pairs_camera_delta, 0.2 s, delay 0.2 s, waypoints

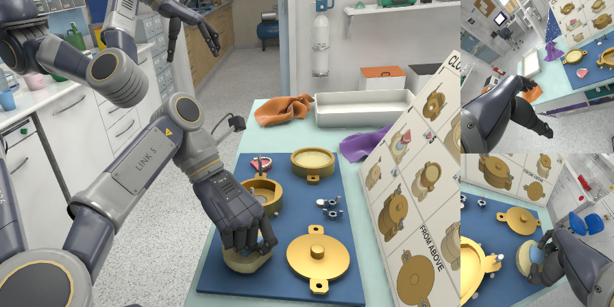R 26 154 550, 11 87 48, 68 29 -68, 20, tips 17 22 107, 19 70 108, 6 44 63, -10 41 57, -22 41 52. L -95 -252 848, 11 87 47, -99 13 -1, 96, tips 15 12 123, 21 -106 124, 4 -106 125, -13 -107 122, -28 -104 102. Base. Camera 433, -11 -87 -47

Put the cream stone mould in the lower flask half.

R: position x=-7 y=-73 z=-28 rotation rx=-0.2 ry=-0.3 rz=-0.3 grip=-14 thumb thumb_x=+2 thumb_y=+21 thumb_z=-9 index index_x=+2 index_y=-21 index_z=-10 middle middle_x=+0 middle_y=+1 middle_z=-1 ring ring_x=-1 ring_y=+1 ring_z=-1 little little_x=+0 little_y=+0 little_z=+0 | L: position x=+0 y=+0 z=+0 rotation rx=+0.1 ry=-0.5 rz=-0.1 | base forward=+0 left=+0 turn_left=+0.0
